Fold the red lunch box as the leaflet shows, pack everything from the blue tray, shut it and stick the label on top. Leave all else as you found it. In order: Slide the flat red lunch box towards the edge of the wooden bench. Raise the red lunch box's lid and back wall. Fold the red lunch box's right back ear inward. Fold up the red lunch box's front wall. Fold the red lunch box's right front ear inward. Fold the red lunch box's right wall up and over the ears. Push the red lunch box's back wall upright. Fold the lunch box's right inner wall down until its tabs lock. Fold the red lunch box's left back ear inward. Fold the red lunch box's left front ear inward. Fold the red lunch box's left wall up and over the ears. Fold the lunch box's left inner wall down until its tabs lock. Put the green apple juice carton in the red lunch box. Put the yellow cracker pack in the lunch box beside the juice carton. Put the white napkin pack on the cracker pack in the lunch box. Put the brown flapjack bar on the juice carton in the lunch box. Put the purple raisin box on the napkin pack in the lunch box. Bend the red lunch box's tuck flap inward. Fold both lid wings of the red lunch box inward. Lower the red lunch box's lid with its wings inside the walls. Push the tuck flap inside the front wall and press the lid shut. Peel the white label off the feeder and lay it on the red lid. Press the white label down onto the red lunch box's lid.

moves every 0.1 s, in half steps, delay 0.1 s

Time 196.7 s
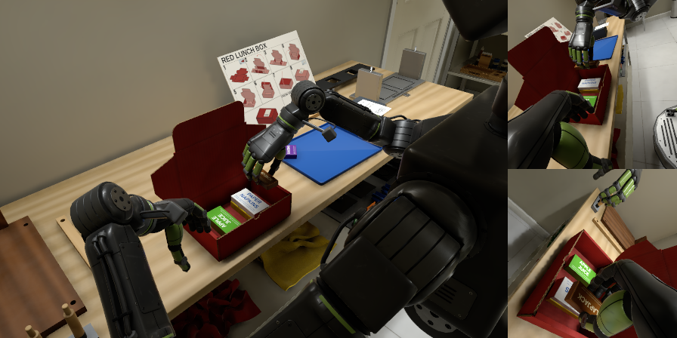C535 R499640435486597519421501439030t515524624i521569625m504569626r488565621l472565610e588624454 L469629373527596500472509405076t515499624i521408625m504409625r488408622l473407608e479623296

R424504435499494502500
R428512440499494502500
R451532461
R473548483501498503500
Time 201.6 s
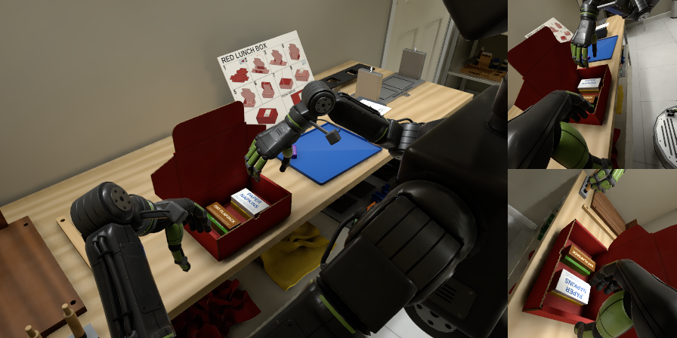C535 R510640444489597522410500456060t515509624i521584626m504584626r487584621l473587609e598627456 L469629373527596501472509405076t515499624i521408625m504409625r488408622l473407608e479623296

R577500577500522500500
R567504585500524500500
R547510592498524499500
R530518599498524499500
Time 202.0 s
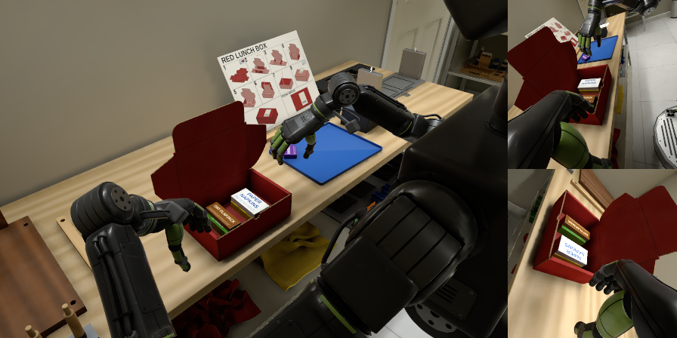C535 R525640462493597523404499473060t515509624i521584626m504584626r487584621l473587609e616627460 L469629373527596501472509405076t515499624i521408625m504409625r488408622l473407608e479623296

R514522604501522498500
R505524606503522499500
R501524606502522501500
R499526605502522501500
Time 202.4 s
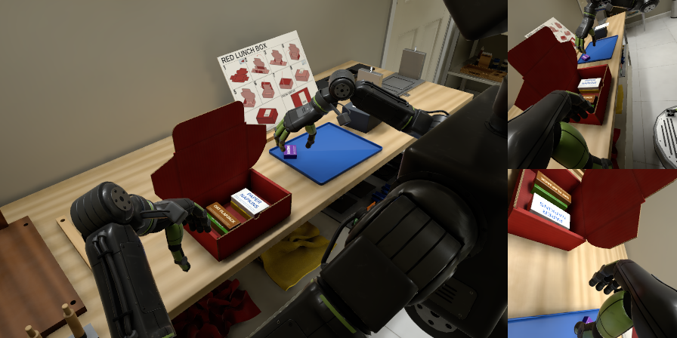C535 R528646485498597524401500489060t515509624i521584626m504584626r487584621l473587609e621625462 L469629374527596501472509405076t515499624i521408625m504409625r488408622l473407608e479623296

R499526605502522501500
R501522597502520501500
R502514558502512501500
R499504518
